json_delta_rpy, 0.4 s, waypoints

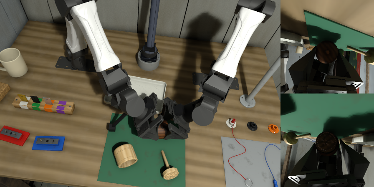R 350 48 38, 0 79 -61, -94 -21 -27, 74. L 340 92 34, 16 -76 -63, 98 20 1, 64. Camera 704 7 741, -58 -3 -81, -11 99 5

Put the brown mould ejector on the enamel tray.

{"right": {"position": {"x": -1.2, "y": -3.3, "z": -2.7}, "rotation": {"roll": -0.2, "pitch": 0.5, "yaw": 0.1}, "grip": 1.00}, "left": {"grip": 0.80}}
